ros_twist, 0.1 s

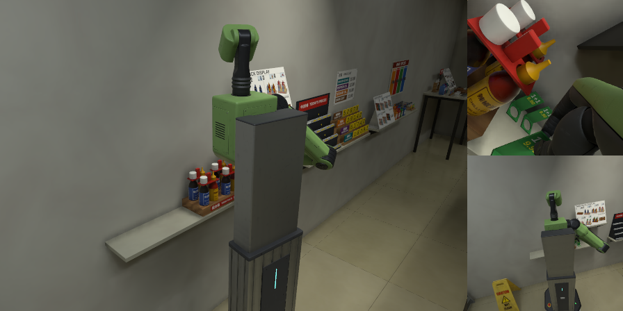R 365 -338 145, 13 -38 -91, 99 10 10, 0, tips 16 41 124, 17 53 124, 6 45 63, -10 42 56. Base. Camera -849 740 844, 73 -58 -36, -62 -79 2

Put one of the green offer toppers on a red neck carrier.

twist: {linear: {x: 0.046, y: 0.044, z: 0.053}, angular: {x: -0.10, y: -0.22, z: 0.37}}
gripper: {position: 0.000}
thumb: {thumb_x: 0.000, thumb_y: 0.000, thumb_z: 0.000}
index: {index_x: 0.000, index_y: 0.000, index_z: 0.000}
middle: {middle_x: 0.000, middle_y: 0.000, middle_z: 0.000}
ring: {ring_x: 0.000, ring_y: 0.000, ring_z: 0.000}
cmd_vel: {linear: {x: 0.000, y: 0.000}, angular: {z: 0.00}}
